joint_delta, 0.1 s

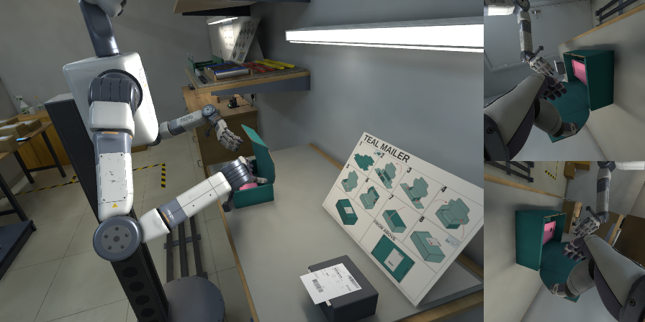R joints -14 34 -1 120 86 -59 -129, 430 -174 1062, 77 35 -53, -41 91 -1, 64, tips 15 7 125, 21 86 125, 4 87 126, -13 87 122, -27 89 109. L joints -6 28 -4 115 83 -69 -130, 445 138 1062, 73 -44 -53, 51 86 0, 65, tips 15 -7 124, 21 -87 125, 4 -87 125, -13 -87 122, -28 -89 109. Torso joints 914. Base. Camera 223 -959 1540, 18 87 -45, 96 -26 -11

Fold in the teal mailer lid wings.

R517499494487501497501500t500500500i500500500m500500500r500500500l500499500 L516498493487499498502499t500499500i501500500m500500500r500500500l500501500 B500500500
